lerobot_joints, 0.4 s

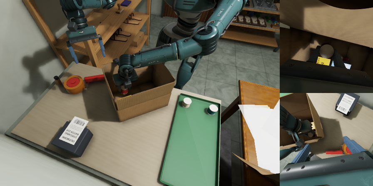R joints 74 18 -52 62 71 -89 -30, 628 -97 276, 18 36 -91, 90 -44 0, 110. L joints 79 10 -102 56 99 -64 -71, 558 22 91, -1 -22 -98, -91 41 -8, 41. Torso joints 472. Base. Camera 833 405 682, -42 -41 -81, -69 73 -1
{"right_j1.pos": 73.7, "right_j2.pos": 18.2, "right_j3.pos": -51.6, "right_j4.pos": 61.6, "right_j5.pos": 71.1, "right_j6.pos": -89.0, "right_j7.pos": -29.6, "right_grip.pos": 100, "left_j1.pos": 79.1, "left_j2.pos": 10.2, "left_j3.pos": -102.1, "left_j4.pos": 56.3, "left_j5.pos": 98.8, "left_j6.pos": -63.7, "left_j7.pos": -71.4, "left_grip.pos": 37, "t1.pos": 472.2, "forward.pos": 0.0, "left.pos": 0.0, "turn_left.pos": 0.0}

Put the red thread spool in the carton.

{"right_j1.pos": 73.7, "right_j2.pos": 18.3, "right_j3.pos": -51.6, "right_j4.pos": 61.6, "right_j5.pos": 71.1, "right_j6.pos": -89.0, "right_j7.pos": -29.6, "right_grip.pos": 100, "left_j1.pos": 75.6, "left_j2.pos": 8.4, "left_j3.pos": -103.2, "left_j4.pos": 51.8, "left_j5.pos": 98.4, "left_j6.pos": -60.7, "left_j7.pos": -73.9, "left_grip.pos": 51, "t1.pos": 471.8, "forward.pos": -0.2, "left.pos": 0.0, "turn_left.pos": 0.0}
